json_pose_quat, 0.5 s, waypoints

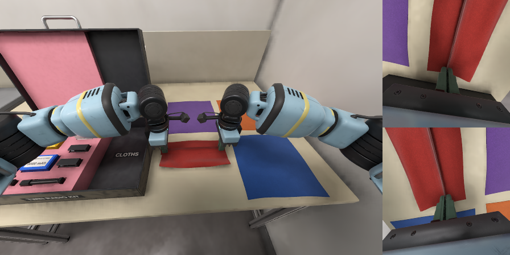R 513 -116 22, 0 1 -100, 100 6 0, 2. L 501 100 25, 1 -1 -100, -100 -7 -1, 2. Base. Head 0 45. Camera 217 0 422, 71 0 -71, 0 -100 0
{"right": {"position": [0.513, -0.116, 0.022], "rotation": [0.003, -0.685, -0.728, -0.005], "gripper": 0.002}, "left": {"position": [0.501, 0.100, 0.025], "rotation": [0.000, 0.731, -0.683, 0.004], "gripper": 0.002}, "base": [0.000, 0.000, 0.000], "head": [0.000, 0.787]}

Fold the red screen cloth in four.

{"right": {"position": [0.513, -0.116, 0.021], "rotation": [0.002, -0.685, -0.728, -0.005], "gripper": 0.037}, "left": {"position": [0.501, 0.100, 0.024], "rotation": [0.000, 0.731, -0.683, 0.003], "gripper": 0.036}}
